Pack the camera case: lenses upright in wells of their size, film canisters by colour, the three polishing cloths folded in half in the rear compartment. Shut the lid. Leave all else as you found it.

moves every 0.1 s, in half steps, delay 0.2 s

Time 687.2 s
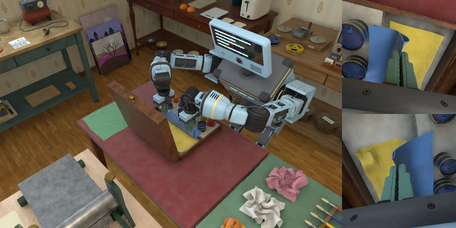C543 R476758537500600500573500568002e472720612 L508758502500600500427500432002e578710469

R496504498 L497502497
R492508494 L492506494
R488512489 L488512489
R486514488 L486516488
R486514488 L485516487
R488516487 L486514488
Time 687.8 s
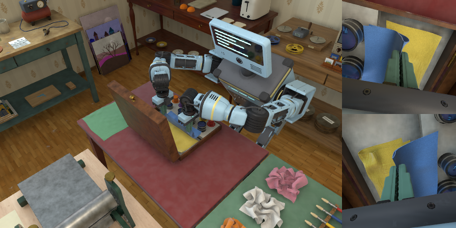C543 R474760535500600500573500568002e472720612 L506760501500600500427500432002e577711470

R485516487 L486514488
R485516487 L485516487
R486514488 L485516487
R486516488499500501500 L486516488501500501500
R486516488 L486516488
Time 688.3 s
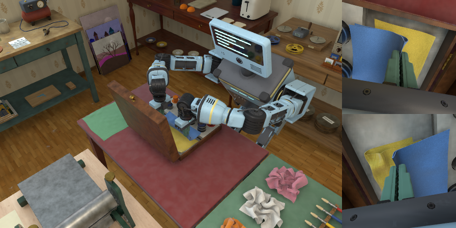C543 R470765532500600500573500568002e472722608 L502764497500600500427500432002e575714471

R486516488 L485516487
R485516487 L485516487
R485516487 L486516488
R486514488 L486516488
R486514488e501498486 L486516488
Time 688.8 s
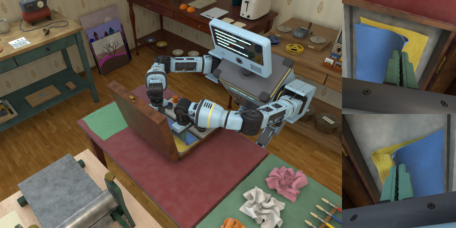C543 R466769528500600500573500568002e472724606 L499769494500600500427500432002e573718472

R486516488 L486516488
R486516488 L486518488e491506511
R486516488 L486516488
R486516488 L486516488
R489516491 L489514488
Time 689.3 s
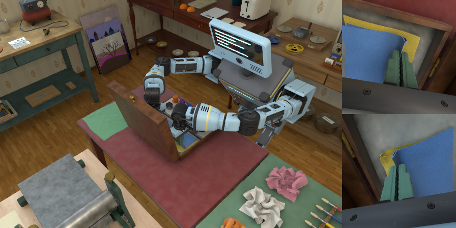C543 R463773525500600499573500568002e472725602 L495773490500600500427500432002e571720475

R493508493 L493508493
L497504497
hold
R500500500
hold
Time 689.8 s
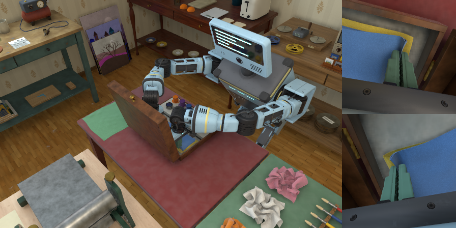C543 R461776523500600499573500568002e472726600 L493776488500600500427500432002e570722477

R500500500500500500524 L500500500500500500524
hold
hold
hold
hold
hold
